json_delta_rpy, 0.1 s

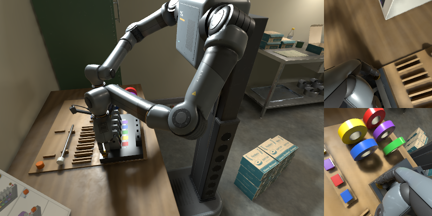R 524 -146 101, 49 16 -86, -82 -24 -51, 96, tips 17 -10 123, 29 102 125, 6 102 124, -13 41 66. L 506 89 105, 11 -58 -80, 18 -79 59, 96, tips 17 10 123, 29 -102 125, 6 -103 124, -13 -40 67. Base. Camera 394 718 673, -20 -80 -56, -97 23 2

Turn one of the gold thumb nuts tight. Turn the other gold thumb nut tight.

{"right": {"position": {"x": -0.9, "y": -9.8, "z": -1.0}, "rotation": {"roll": -0.1, "pitch": 1.0, "yaw": -12.9}}, "left": {"position": {"x": -8.8, "y": 2.5, "z": 0.3}, "rotation": {"roll": -0.9, "pitch": 0.0, "yaw": -12.7}}}
